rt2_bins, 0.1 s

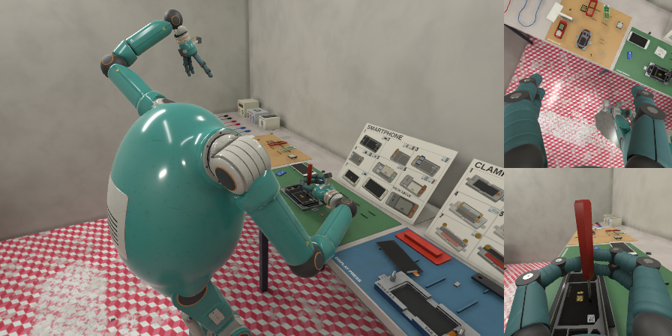R 498 -12 93, 22 98 3, 98 -22 -2, 9, tips 0 -15 129, 12 12 129, -12 12 129. L 311 500 477, 42 5 -91, 14 -99 1, 126, tips 0 75 145, 12 -74 147, -12 -74 147. Base. Camera -296 -726 626, 53 74 -42, 81 -59 -2

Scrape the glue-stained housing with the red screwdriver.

0 129 132 128 128 128 128 255 128 128 128 128 128 128 128 128 128 128 128 128 128 128 128 0 128 128 128 128 128 128 128 128 128 128 128 128
